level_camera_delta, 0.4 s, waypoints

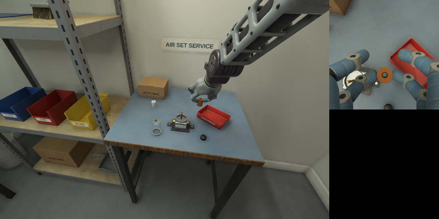R 161 349 545, -4 81 58, 100 0 7, 42, tips 19 -29 146, 18 29 146, -18 19 146, -18 -18 145. Camera 505, 0 61 79, 100 0 0

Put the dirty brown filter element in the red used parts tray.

R588538520500517499501t500499500i500500500m500493498r500507498
